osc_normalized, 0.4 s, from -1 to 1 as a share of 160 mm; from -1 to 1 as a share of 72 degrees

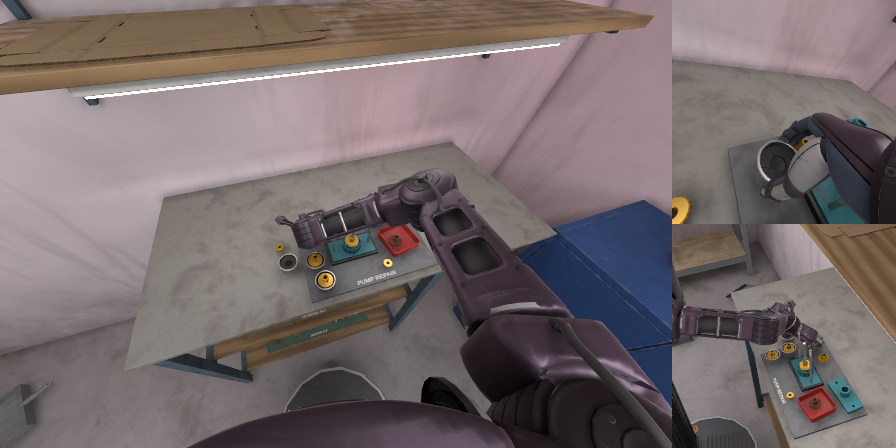R 552 15 952, 21 27 -94, 79 -61 0, 51, tips 12 5 105, 20 68 106, 5 69 105, -8 34 51, -18 33 46. Base. Head -7 52. Camera 127 -10 1522, 62 -7 -78, -12 -99 0

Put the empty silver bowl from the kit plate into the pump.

[-0.003, -0.004, 0.545, 0.000, 0.000, 0.000, 0.10, 0.000, 0.000, 0.000, 0.000, 0.000, 0.000, 0.000, 0.000, 0.000, 0.000, -0.001, -0.008, 0.005, 0.007, -0.013, 0.000, 0.000, 0.000, 0.000, 0.000]
